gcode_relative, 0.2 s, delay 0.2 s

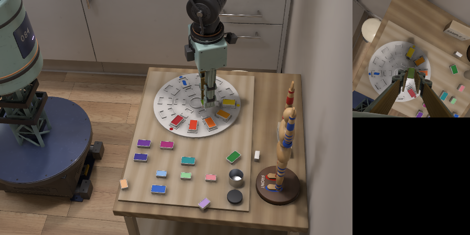R 793 -223 86, -1 -1 -100, 35 -94 1, 23. Camera 903 -1215 1129, -14 65 -75, 99 14 -6

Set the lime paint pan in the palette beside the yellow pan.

G91 G1 X16.0 Y28.0 Z-5.3 A0.1 B0.0 C2.9 S17.4
